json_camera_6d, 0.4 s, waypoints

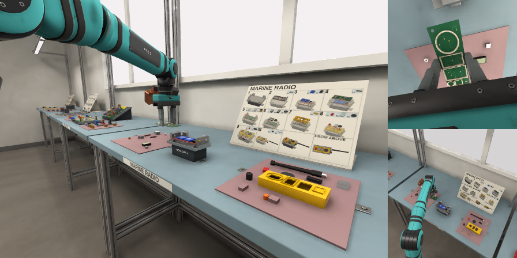R -115 -28 775, 0 98 19, -72 14 -69, 47. Camera 216, -1 -98 -18
{"arm": {"position": [-0.115, -0.028, 0.775], "rotation": [0.699, 0.133, -0.703, -0.715, 0.136, -0.686], "gripper": 0.047}}

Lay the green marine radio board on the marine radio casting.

{"arm": {"position": [-0.040, -0.012, 0.668], "rotation": [0.699, 0.126, -0.704, -0.716, 0.134, -0.685], "gripper": 0.035}}
